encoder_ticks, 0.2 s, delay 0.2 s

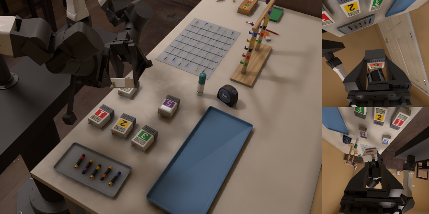R joints 31 8 91 45 51 -50, 380 -18 243, 8 77 -63, -99 0 -13, 36. L joints 16 -1 132 -12 35 -44, 405 74 182, 26 -92 -29, 94 16 31, 49. Camera 755 -522 811, -25 63 -73, 91 41 4
2396,2135,3086,2557,2632,1480,36,2232,2036,3554,1917,2450,1552,49

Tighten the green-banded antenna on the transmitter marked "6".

2404,2067,3207,2505,2640,990,26,2232,2036,3554,1917,2450,1552,45
